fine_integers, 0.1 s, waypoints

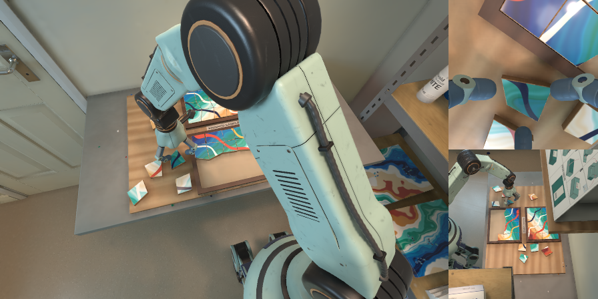R 410 270 57, 0 0 -100, -100 -9 0, 56, tips 0 -36 137, 31 18 137, -31 18 137. Base. Camera 37 195 685, 47 -11 -87, -23 -97 0
41028,26975,5711,23187,-21143,-20,5557,0,-3590,13725,3059,1821,13677,-3107,1788,13679,0,0,0

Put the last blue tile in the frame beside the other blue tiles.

41100,28407,4281,24402,-19841,-80,5432,0,-3535,13643,3082,1844,13686,-3116,1850,13639,52,45,-1
